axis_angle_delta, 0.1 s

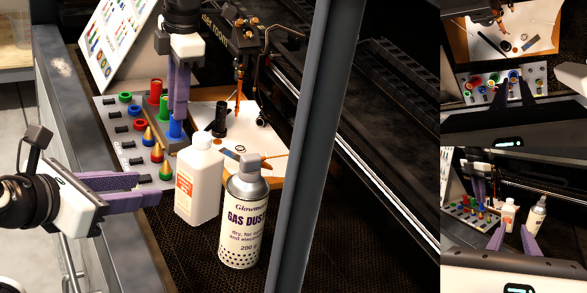R 472 -70 141, 64 67 -37, 72 -69 0, 41. L 501 234 98, 0 0 -100, 39 -92 0, 27. Base. Camera 559 -793 726, 2 82 -57, 100 3 8

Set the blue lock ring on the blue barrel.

right position: 0.0 1.1 -0.3; rotation: -0.29 0.85 0.44 0.1
left position: 0.0 0.0 0.4; rotation: -0.36 -0.89 -0.27 0.1
